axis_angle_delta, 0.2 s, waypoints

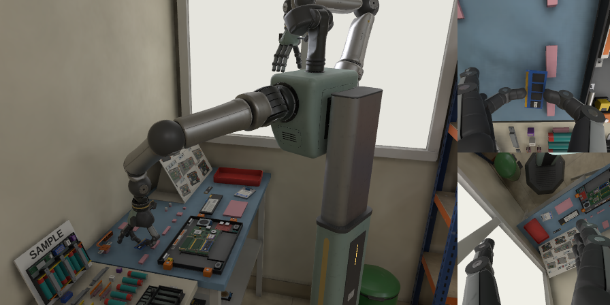R 292 -179 603, 0 0 -100, 0 100 0, 126, tips 0 -75 145, 23 74 147, 0 74 147, -23 74 147. L 379 534 27, 4 1 -100, -93 -36 -4, 23, tips 0 23 129, 23 -88 140, 0 -18 131, -23 -85 141. Base. Camera -660 1139 790, 66 -67 -34, -71 -71 0

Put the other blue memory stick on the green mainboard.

right position: 0.0 0.0 0.0
left position: 0.0 0.0 0.8; rotation: -0.52 0.85 0.05 0.1; gripper: 0.9; thumb: 0.0 -0.5 -0.2; index: 0.0 0.3 0.2; middle: 0.0 0.8 -0.4; ring: 0.0 0.7 0.3
base: 0.0 0.0 0.0
